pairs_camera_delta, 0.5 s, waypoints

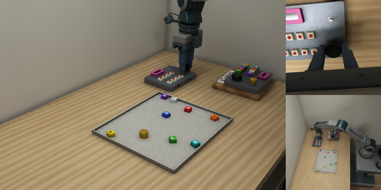R 145 -98 1200, -2 89 45, 63 -33 70, 31. Base. Camera 1318, 2 -89 -45

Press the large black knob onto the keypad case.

position x=+0 y=+15 z=+7 rotation rx=+0.0 ry=+0.0 rz=+0.0 grip=-31 | base forward=+0 left=+0 turn_left=+0.0
